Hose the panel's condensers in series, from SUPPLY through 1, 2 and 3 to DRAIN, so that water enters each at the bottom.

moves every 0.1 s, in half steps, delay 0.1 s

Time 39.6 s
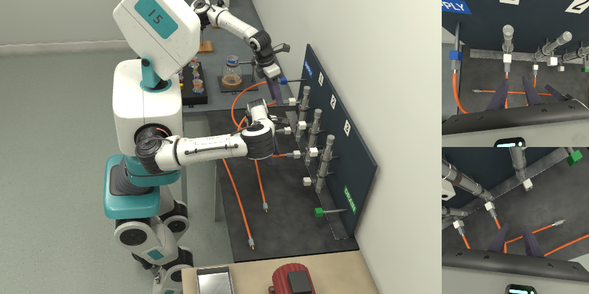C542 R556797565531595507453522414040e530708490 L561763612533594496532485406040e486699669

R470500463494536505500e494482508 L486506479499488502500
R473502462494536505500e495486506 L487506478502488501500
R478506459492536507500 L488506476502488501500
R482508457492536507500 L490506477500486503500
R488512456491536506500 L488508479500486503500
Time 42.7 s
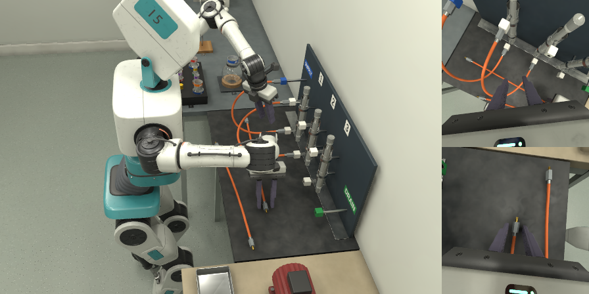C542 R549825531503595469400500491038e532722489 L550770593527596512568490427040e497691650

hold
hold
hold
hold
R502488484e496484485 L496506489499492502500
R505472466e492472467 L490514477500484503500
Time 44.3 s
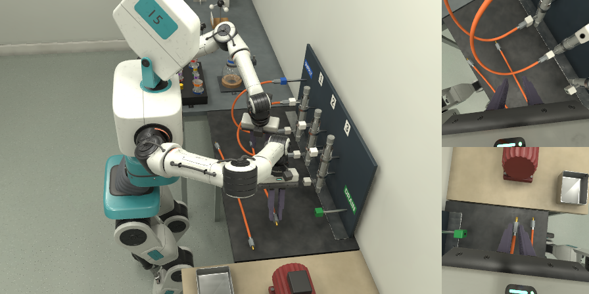C542 R552798493503595470400500490017e515708452 L544792575509596527597497478040e510700621

R511462403 L502564487500468503500e514542461
R511464406e446518445 L501564496500470503500
R510470417e455526454 L500556503502476501500
R507476430 L500546507502484501500
R506482449 L500532510500492500500
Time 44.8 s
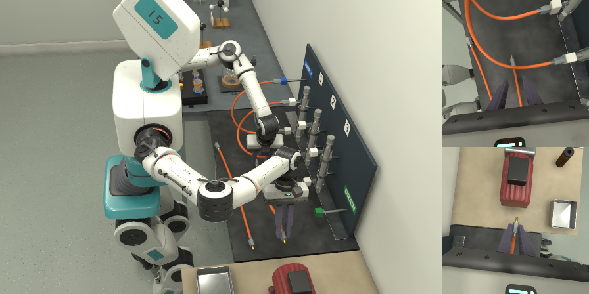C542 R555788468503595470400500490017e500712436 L544809572498595531600500506040e514712612

R505488466 L498522509
R502494484 L499510504
hold
L500500500
hold
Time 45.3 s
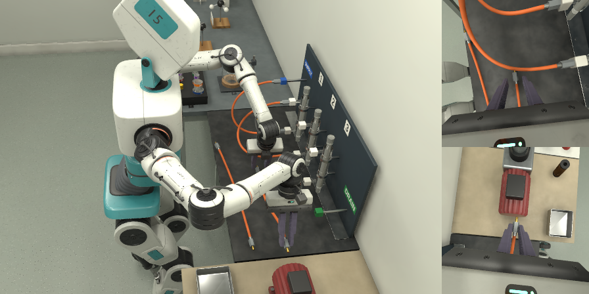C542 R556785460503595469400500491017e496714433 L544814574497595531600500510040e514715612

L502502501
L502518501
L499534504
L500540507
L500538510
L498530509
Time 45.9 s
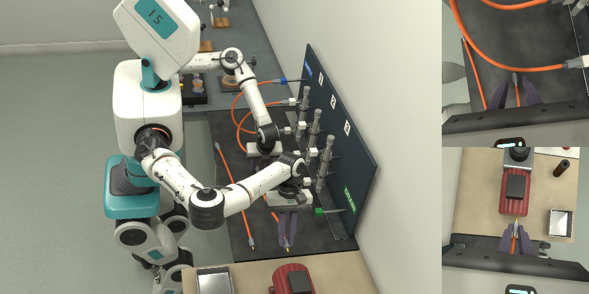C542 R556785460503595469400500491017e496714433 L544820575497595531600500510040e515719612

L498520506e502518507
Le501512508
hold
L500500500
hold
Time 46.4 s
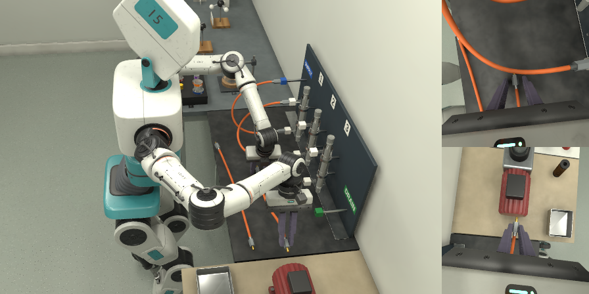C542 R555785460503595469400500491017e496714433 L544825576497595531600500510040e515723613

L500500500500500500460
hold
hold
hold
hold
hold
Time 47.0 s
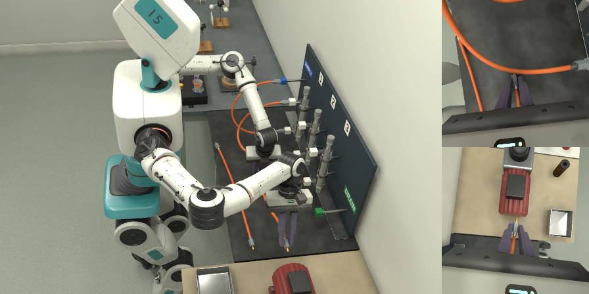C542 R556785460503595469400500491017e496714433 L544825576497595531600500510017e515723613

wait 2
R503500482 L502486484
R505500466 L506466469
R504500461503490500500 L506436462500510497500
R504498465502478497500 L504414465498520496500
R502498481502470497500 L500406480497528498500
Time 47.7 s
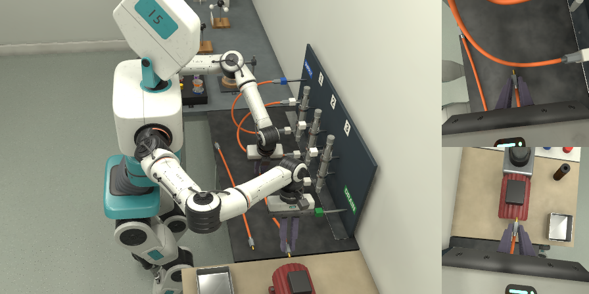C542 R556785454504595470401500488017e493715430 L545817571498595530600499507017e515719610

R499500494502466497500 L499410494497532498500
R499500502502464497500 L499416502496534495500
R498498503504462498500 L498422503496534495500
R498498513504462498500 L496428505497534498500
R496500525504464498500 L498434509497536498500
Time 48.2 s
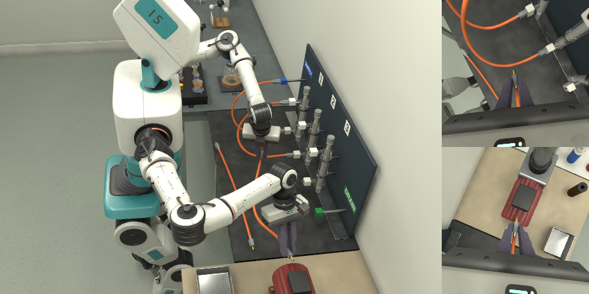C542 R556785452515596476410504457017e484720425 L545793569512596525597494477017e511703617

R492502547502464497500 L498444513496536495500
R488504566504464498500 L497452518496534495500
R489506582504464498500 L497458520498534496500e477472548
R492510591504464498500e520482510 L500462520497534498500e477476550
R498514599504462498500e536472519 L506468522495534496500
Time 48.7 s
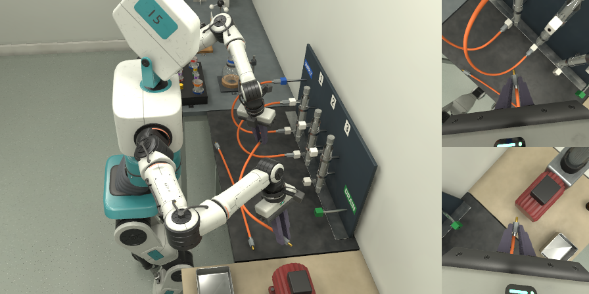C542 R554785464524596484428507431017e483722425 L544779572522596517586490449016e506694630

R506516605505462496500 L510474523496534495500
R511524606504466498500 L514482521498532496500
R513530605506468499500 L518486516498530496500
R515534604507466498500 L522490511495530496500
R515536604505466496500e561486548 L521492508495532496500
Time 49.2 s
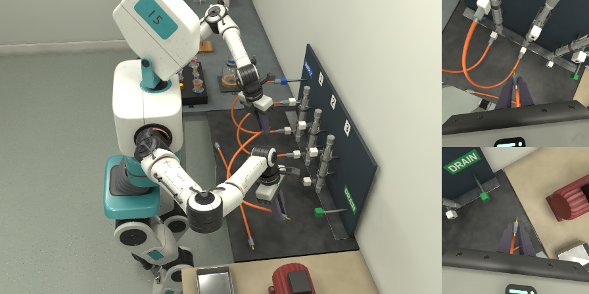C542 R556791494529596497457511410017e497715433 L547772578530595505563484424016e501693643

R515536604505466496500e562488557 L522494507496532495500
R516534605505466496500 L522498507496532495500
R520532603505464496500 L525500506496532495500
R523530602505464496500 L530500507496534495500
R527532598504466498500 L534500508496534495500
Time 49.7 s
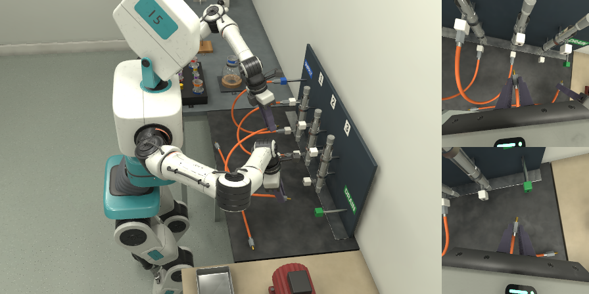C542 R561801522531595511489515402017e514713449 L553770580534594491536479409016e499698653

R532530591504468498500 L540500507496530495500
R536522575502478497500e536512559 L544500508497520498500
R540514553502488497500e526506549 L545500506498510499500
R537506528 L538500506
R528502509 L528500503
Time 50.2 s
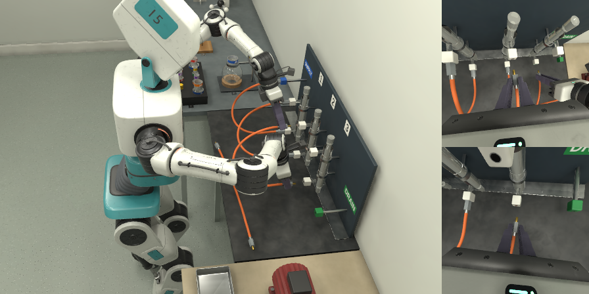C542 R568807543528594520512517402017e525717465 L563770582533592481515475404016e499704657

R516498502 L514498501
hold
L500500500
R500500497
R501500498 L502500501
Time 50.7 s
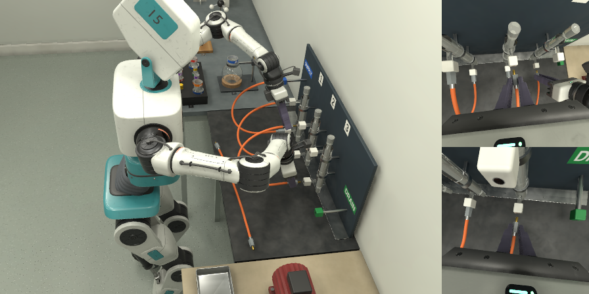C542 R573808546529594521514518402017e526718467 L568771582534592481514475404016e501705655

R506500499 L506500502
R510500500 L512500501
R512500501 L512500501
R510500503 L510500500
R512500501 L510500500
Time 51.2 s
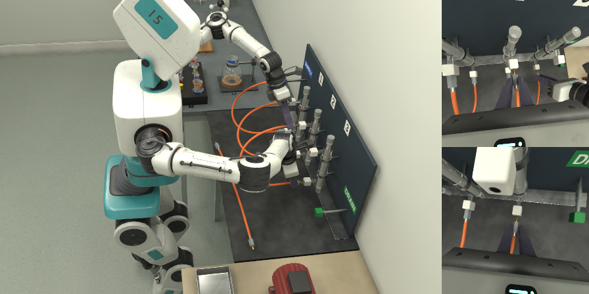C542 R576808546529594521513518402017e527718468 L570771583534592481514475404016e501705655

R512500501 L512500501
hold
R506500499 L506500502
hold
hold
R506500499 L516500505500500497500
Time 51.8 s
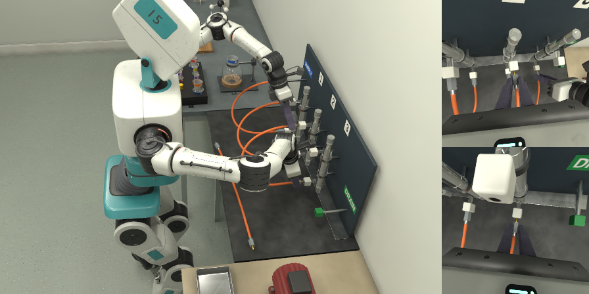C542 R577808546528594521514518403017e527719469 L572770583533592481514475404016e502706654

R507500500 L530498507501498496500
R509500502 L540496513502498491500e504496491
R510500500 L545496514501496488500
R512500501 L548494516
R513500502 L548494516
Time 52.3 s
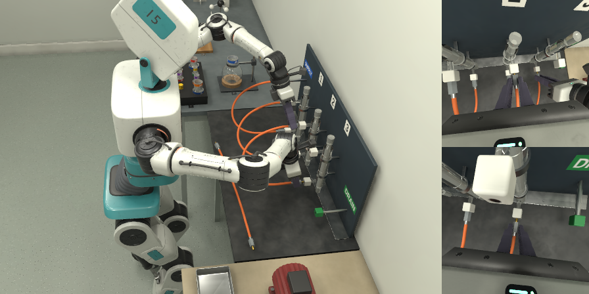C542 R577808546528594521514518402017e527719469 L574770583533592481513475404017e503706652

R519498502501500496500
R526496502502500494500 L539494514
R539494502502502491500 L524496508502496491500
R548490503503502490500 L510498503501498496500
R549488502501502488500 L507500500500498497500
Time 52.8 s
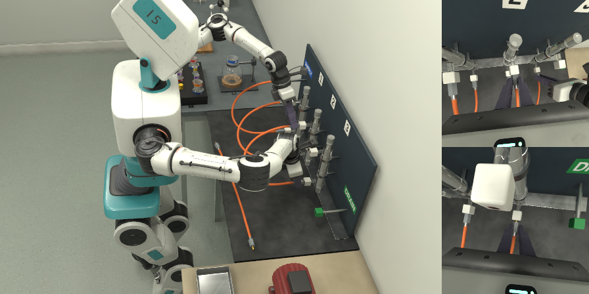C542 R579808546529594521514518403017e527719470 L574771583533592481513476404017e503706652

R543488500501504488500 L507500500500500500500
R544488501
R540488500
R526492499502502491500 L506500499
R508496499501500496500 L501500498
